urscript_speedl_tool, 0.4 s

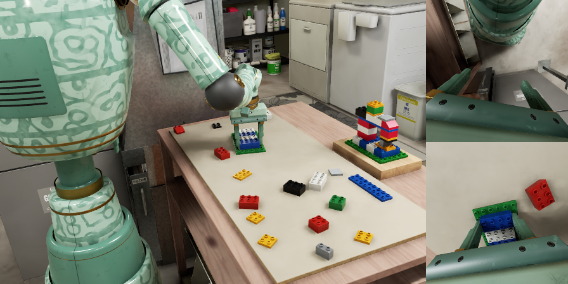R 76 530 1159, 0 100 1, -100 0 -7, 62. L -420 532 1181, 0 100 0, -100 0 7, 110. Base. Camera 1321, -3 41 91, 100 8 0

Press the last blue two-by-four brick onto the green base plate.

speedl(in_tool([0.000, 0.001, 0.033, 0.00, 0.00, -0.03]), a=5) # right
rq_move(134) # right
speedl(in_tool([0.000, 0.000, 0.000, 0.00, 0.00, 0.00]), a=5) # left
rq_move(0) # left
set_base([0.000, 0.000, 0.000])
